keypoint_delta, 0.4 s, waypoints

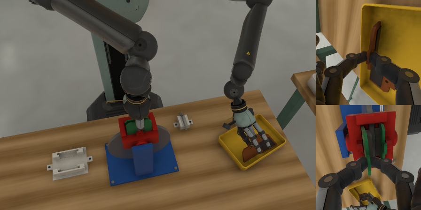R -53 745 463, -3 99 12, -22 -12 97, 0, tips 0 -8 144, 23 88 141, 0 8 146, -23 88 141. L 385 998 516, 35 72 -59, -36 69 62, 0, tips 0 9 144, 23 -78 145, 0 -6 146, -23 -78 145. Base. Camera 1078, 1 82 57, 100 -1 0

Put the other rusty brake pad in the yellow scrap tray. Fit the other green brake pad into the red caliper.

R500500500501500500500500500t500524486i500498500m500461471r500498500 L499502501500500500500500500t500477487i500500500m500541467r500499500 B500500500
